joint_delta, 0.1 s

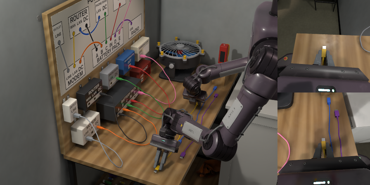R joints -7 34 -16 92 -32 -92 149, 353 -399 16, -9 -56 -82, -99 15 0, 14. L joints 22 14 -64 77 6 -100 128, 428 125 16, 13 57 -82, 98 -21 1, 14. Torso joints 860. Base. Camera 150 1329 1085, 25 -83 -50, -96 -28 -1

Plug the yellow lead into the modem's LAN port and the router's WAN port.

R498499504504499497498486 L500501501503500499500486 B500500500
